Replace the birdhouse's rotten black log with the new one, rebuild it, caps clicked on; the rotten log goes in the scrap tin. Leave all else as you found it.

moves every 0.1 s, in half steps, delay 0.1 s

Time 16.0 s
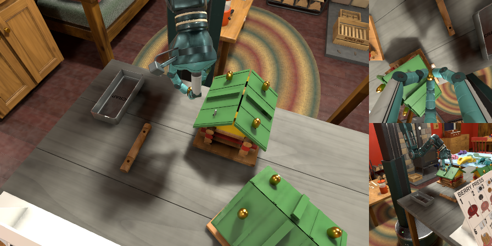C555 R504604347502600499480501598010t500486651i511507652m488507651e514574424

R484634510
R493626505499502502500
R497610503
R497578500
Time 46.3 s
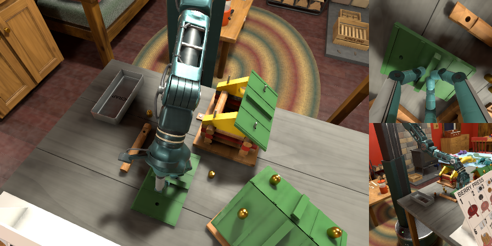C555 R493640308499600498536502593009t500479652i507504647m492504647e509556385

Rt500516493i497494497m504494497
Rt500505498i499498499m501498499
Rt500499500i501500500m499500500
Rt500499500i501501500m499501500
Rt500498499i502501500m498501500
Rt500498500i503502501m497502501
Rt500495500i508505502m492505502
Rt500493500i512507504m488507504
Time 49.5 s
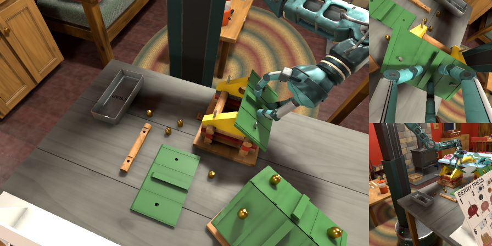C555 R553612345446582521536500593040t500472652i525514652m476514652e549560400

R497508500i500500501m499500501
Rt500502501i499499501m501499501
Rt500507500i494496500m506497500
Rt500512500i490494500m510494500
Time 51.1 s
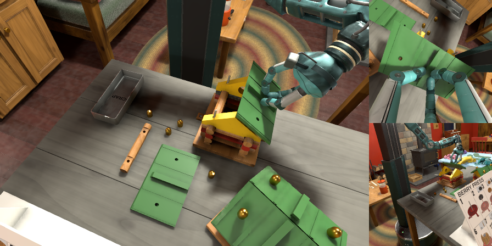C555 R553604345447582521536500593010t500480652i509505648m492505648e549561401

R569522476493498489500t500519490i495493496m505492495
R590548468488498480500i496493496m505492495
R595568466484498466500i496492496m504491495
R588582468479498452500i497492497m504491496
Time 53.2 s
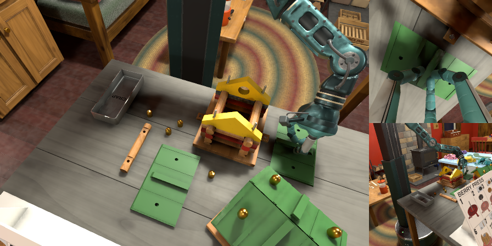C555 R584640333499600497536503593012t500477653i509505648m491505648e552557398

Rt500489500i516509503m483510503
Rt500488500i514508504m485508504
Rt500489500i511506503
Rt500493500m495503502
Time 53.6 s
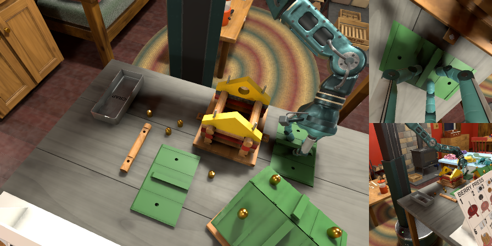C555 R584640333499600497536503593032t500471652i519511650m481511650e552557398

Rt500502500i505503501m496503501
R498500499t500505500i505503501m495503501
R498478499i505503502m495503502
R492450501502500501500t500503500i502501501m498501501
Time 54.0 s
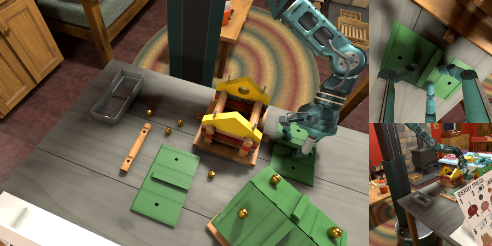C555 R584640333499600497536503593046t500466652i526515652m474515652e552557398

R472420509505500504500
R451404519508500506500i499499499m501499499
R434402531509500508500
R423410541511500509500i499499500
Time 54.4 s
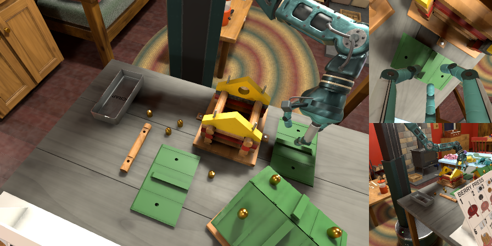C555 R578625335497600500536501593048t500469652i528516653m472516653e546563404

R416422550509500508500
R414432559507500503500
R412446573501500498500
R413460582497500495500
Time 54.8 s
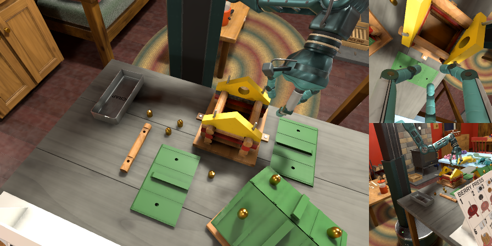C555 R562607346493600506536497593046t500469652i527516653m473516652e536569412

R425484583493500492500
R444510576493500492500
R468536549495500493500
R489548520
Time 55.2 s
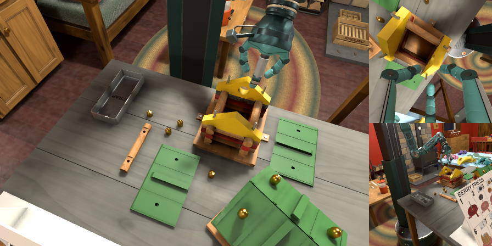C555 R547603363499600501536500593046t500469652i527516653m473516652e523575430

R499546502
R501534498
R501518498
R500508500
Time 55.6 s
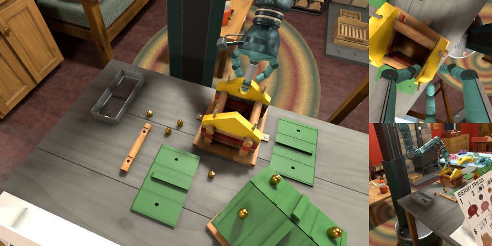C555 R546611366500600500536500593046t500469652i527516653m473516652e519576436

hold
hold
hold
hold
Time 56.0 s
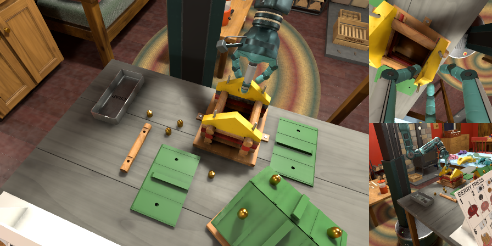C555 R546612366500600500536500593046t500469652i527516653m473516652e519576436

R500500500
hold
hold
hold
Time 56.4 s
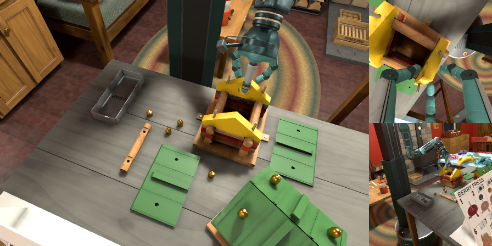C555 R546611366500600500536500593046t500469652i527516653m473516652e519576436

Rt500505500i495497500m504498500
Rt500511500i490494500m509495500
Rt500512500i489494499m509495500
Rt500510500i495497499m510494500
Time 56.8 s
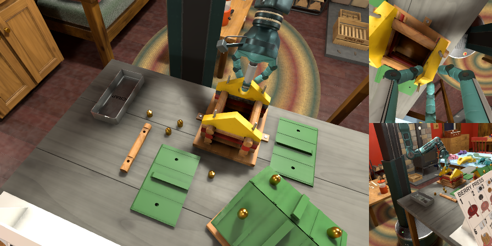C555 R546611366500600500536500593034t500476652i521512653m477513652e519576436

Rt500499500i499500500m504498500
Rm505497500
Rt500506498i495497498m504497498
Rt500514495i487493494m511493494
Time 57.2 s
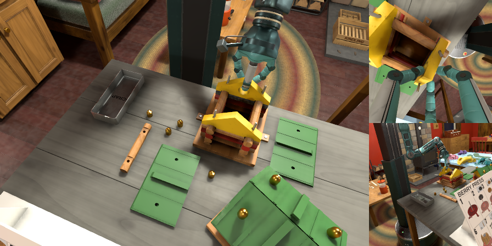C555 R546611366500600500536500593029t500476653i520511653m482511653e519576436

Rt500519493i481489490m517490490
Rt500519491i482490490m518490489
R499490502i486492492m515491491
R500466503t500520491i489493494m511493493
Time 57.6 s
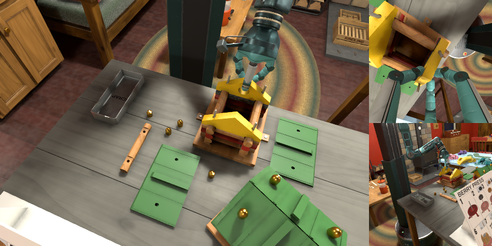C555 R546611366500600500536500593018t500477653i513507650m488507650e519576436

R500446500500502500500i488493492m512493492
R500436500
R500434500
R499436502
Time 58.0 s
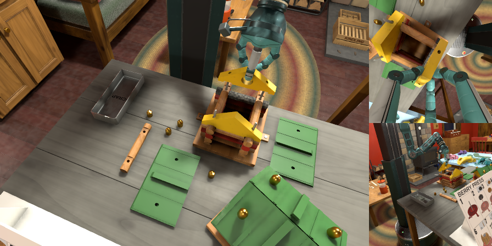C555 R545600366500600500536500593016t500476654i511506649m489506649e521575432

R483450492497502500500i490494495m511494494
R456470478493508497500
R423488461488512496500
R398502448484516497500
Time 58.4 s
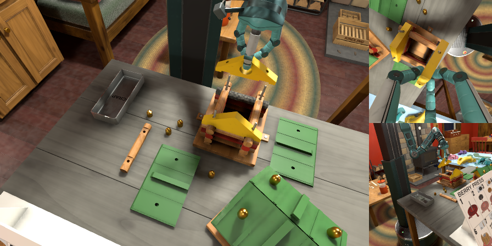C555 R540590363502600496540503592015t500476654i510506648m490506648e523575428

R384512440483518499500
R381520437484518500500
R384524437487516503500
R386528434491516505500
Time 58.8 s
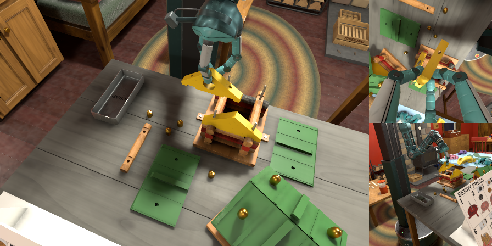C555 R515592351502599485551512585015t500476654i510506649m490506648e519575429

R385532432495516506500
R386536434499516504500
R388540432502514504500
R388544432505514504500
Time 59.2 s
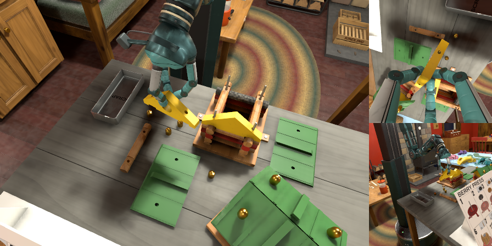C555 R491599338497599484560515579015t500476654i510506649m490506648e515574421

R391550435507514503500
R394556434509512502500
R401564438507512501500
R410570443507510501500
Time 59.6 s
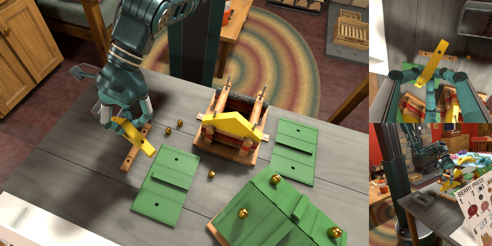C555 R468609325496599490566510574015t500476654i510506649m490506648e506569406

R424578451506508502500
R445584463504506501500
R466582478
R486562489
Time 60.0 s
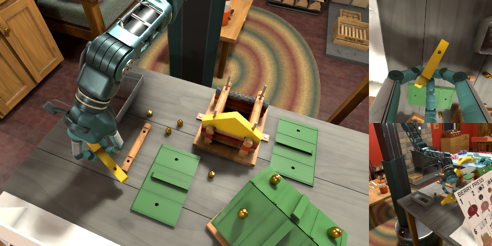C555 R453625317496600496571506570015t500476654i510506649m490506648e496559392

R498540496499500502500
hold
hold
hold
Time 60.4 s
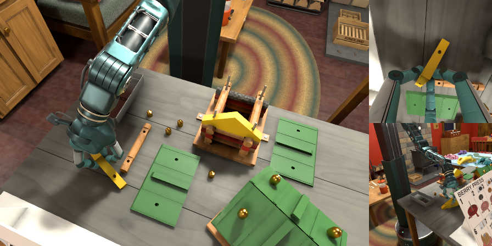C555 R452632316495600495571507570015t500475654i510506648m490506648e494555387

R501504498
hold
Ri490494494
Rt500516493i495497497m506497497
Rt500505496i506503501m495503501
Rt500495498i516509504m485509504
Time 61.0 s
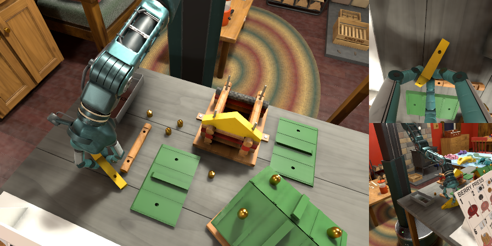C555 R452632316495600495571507570015t500475654i510506648m490506649e494555388

Rt500494499i518510504m483510504
Rt500493499i517510503m483510503
Rt500496500i508504501m492505501
Rt500499500i502501500m498501500
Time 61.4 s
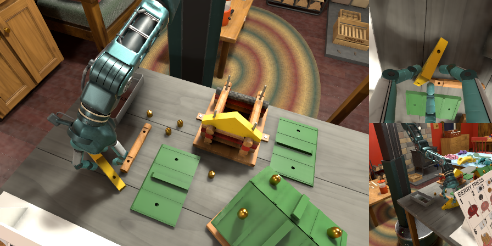C555 R452632316495600495571507570047t500469652i528516652m473516652e494555388

hold
R501480498i498499500
R503450500
R520420504501498498500
